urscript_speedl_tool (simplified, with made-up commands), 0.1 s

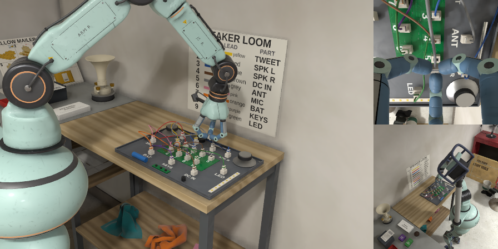R 85 516 1102, -13 98 12, 95 9 31, 8, tips 0 -14 132, 11 6 133, -9 5 131. Base. Camera 603, 1 39 92, 100 -2 0

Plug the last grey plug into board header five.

speedl(in_tool([-0.005, 0.001, 0.024, 0.00, 0.00, 0.00]), a=5)
rq_move(255)
set_thumb([0.000, 0.000, 0.000])
set_index([0.022, 0.007, 0.002])
set_middle([-0.030, 0.011, 0.012])
set_base([0.000, 0.000, 0.00])
